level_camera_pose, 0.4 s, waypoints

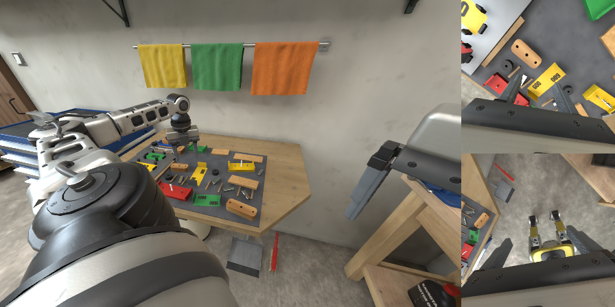R 181 151 68, 0 100 0, 56 0 -83, 110. L -177 343 518, -1 100 -1, 94 1 34, 62. Base. Head 56 32. Camera 433, 0 54 84, 100 0 0
R545538267500600500556500417110 L456586379499600499594501534062 B500500500 E500500

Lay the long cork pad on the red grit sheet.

L490586393500600499567501574062
